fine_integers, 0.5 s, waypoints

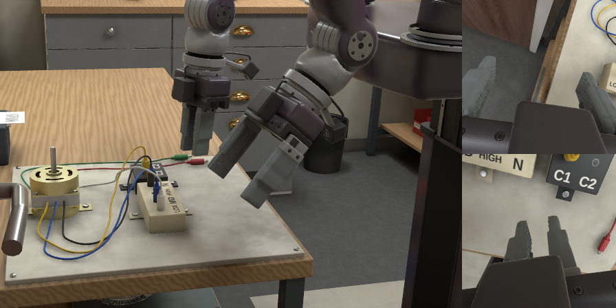R 370 -45 81, 10 5 -99, 41 -91 0, 22. L 378 244 134, 63 10 -77, 16 -99 0, 94. Base. Camera 606 1031 459, -25 -91 -33, -97 25 4
37021,-4545,8109,-30421,-6583,-1641,2209,37808,24395,13427,-28941,-2405,-10497,9400,0,0,0

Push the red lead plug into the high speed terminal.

34992,-14555,6582,-31057,-916,5330,2209,37847,24416,13398,-28935,-2399,-10492,9400,0,2,0
